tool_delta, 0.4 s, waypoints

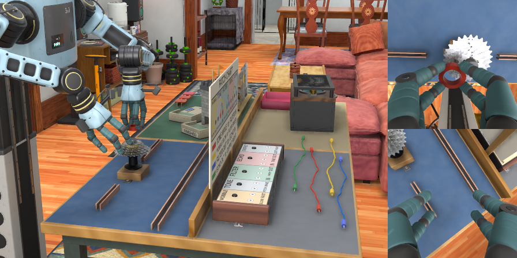R -214 473 1425, 48 85 24, 68 -18 -71, 61, tips 19 -39 131, 19 39 131, -19 39 131, -19 -38 131. L -193 502 1714, 2 100 -3, -20 -2 -98, 19, tips 19 18 130, 19 -18 131, -19 -19 131, -19 20 130. Base. Camera 1482, 0 29 96, 100 1 0

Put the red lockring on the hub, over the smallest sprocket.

R500500500500500500501t500499500i500500500m500500500r500499500 L501542515503498482485t500488496i501518493m501519492r501481493 B500500500
